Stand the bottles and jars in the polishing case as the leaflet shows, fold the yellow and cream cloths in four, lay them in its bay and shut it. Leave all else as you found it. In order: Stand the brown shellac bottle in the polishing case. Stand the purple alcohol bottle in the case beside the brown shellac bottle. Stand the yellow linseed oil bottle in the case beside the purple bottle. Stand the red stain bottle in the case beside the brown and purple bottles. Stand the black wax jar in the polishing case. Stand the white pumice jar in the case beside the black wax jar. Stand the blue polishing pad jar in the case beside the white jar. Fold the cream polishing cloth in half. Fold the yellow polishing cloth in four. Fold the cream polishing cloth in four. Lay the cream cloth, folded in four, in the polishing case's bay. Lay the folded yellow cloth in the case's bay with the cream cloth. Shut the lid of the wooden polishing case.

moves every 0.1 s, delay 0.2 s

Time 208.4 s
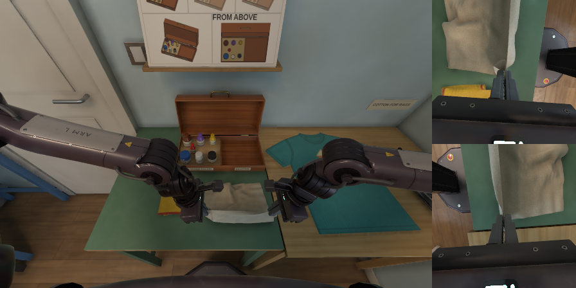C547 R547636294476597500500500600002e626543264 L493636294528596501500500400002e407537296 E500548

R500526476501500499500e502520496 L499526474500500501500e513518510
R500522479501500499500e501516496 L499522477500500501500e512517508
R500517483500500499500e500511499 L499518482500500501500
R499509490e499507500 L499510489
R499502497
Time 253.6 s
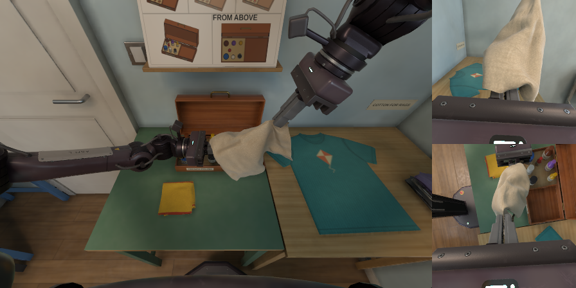C547 R536557317460592504510500600002e615510260 L513593330600499493493501400002e392557285 E500548

R514519505500504500500e507510496 L494497508503504517500
R513520506501504500500e506510496 L496497509504505517500e513468510
R512520506501505500500e506511499 L496497508504505517500
R512521506500505500500e506510500 L496496508504505518500
R511521506500505500500 L496496508504505518500
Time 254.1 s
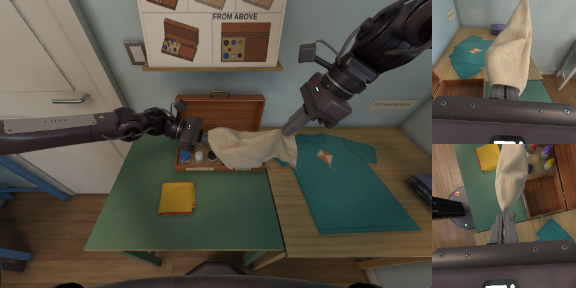C547 R544568321460592507517500598002e620516258 L508592335594532486485502401002e394540287 E500548

R511520506500505500500 L496496509504505517500
R510520506500505500500 L495496509504505517500
R510520506500504500500 L495495509504505517500
R509517504501504500500 L495495508504504517500
R507513503501503500500 L495496508503504516500e529480506
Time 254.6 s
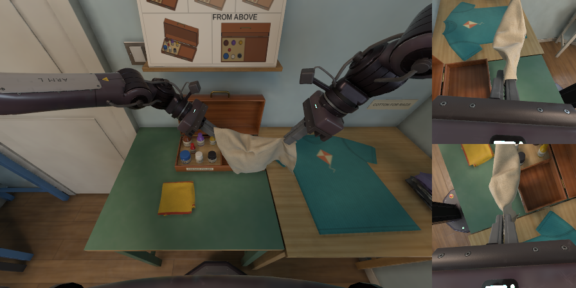C547 R550580325461591510526500596002e623522257 L506590340576562482475502403002e405523290 E500548

R505511502500503500500 L495496506502503512500
R504509503 L496497504502503508500
R502505501500501500500
L498499499501500502500
L498499498500500501500
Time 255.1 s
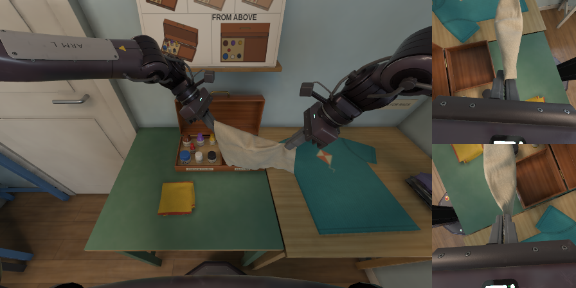C547 R554588328461591513532500595002e625527257 L503589345557580481468500405002e417512292 E500548

hold
R499499499
hold
hold
R498499499
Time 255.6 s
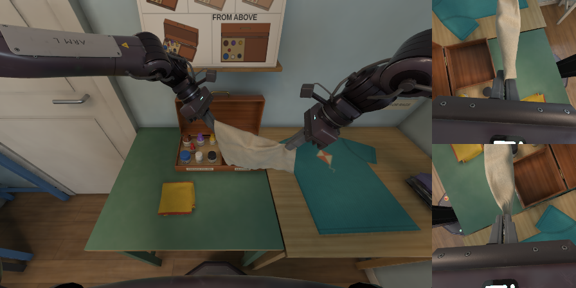C547 R555589328461591513532500595002e625527257 L503588345555581481468500405002e418511292 E500548

R497498499 L498500498
hold
hold
hold
L499499499
